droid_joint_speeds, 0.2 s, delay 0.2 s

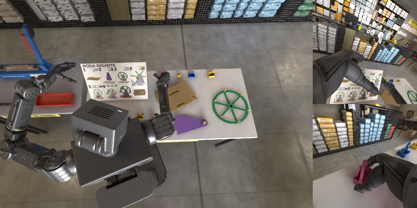R joints 11 13 13 68 -13 -37 81, 561 -435 19, 55 17 -82, 30 -95 0, 58, tips 13 4 105, 20 74 105, 5 74 105, -9 34 55, -18 33 51. L joints 55 52 -33 120 89 -56 67, 479 79 505, -17 -87 -47, -98 19 0, 81, tips 13 10 103, 18 -89 104, 3 -89 105, -11 -90 102, -24 -88 86. Torso joints 814. Base. Camera -74 -124 1228, 33 -14 -93, -37 -93 1

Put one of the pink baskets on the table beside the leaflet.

[0.00, 0.00, 0.00, 0.00, 0.00, 0.00, 0.00, 0.58, 0.000, -0.022, 0.001, -0.001, 0.035, 0.004, 0.000, 0.031, -0.003, 0.000, 0.000, 0.000, -0.001, 0.000, -0.006, 0.00, 0.00, 0.00, 0.00, 0.00, 0.00, 0.00, 0.00, 0.000, 0.000, 0.000, 0.000, 0.000, 0.000, 0.000, 0.000, 0.000, 0.000, 0.000, 0.000, 0.000, 0.000, 0.000, 0.000, 0.000, 0.000, 0.00]
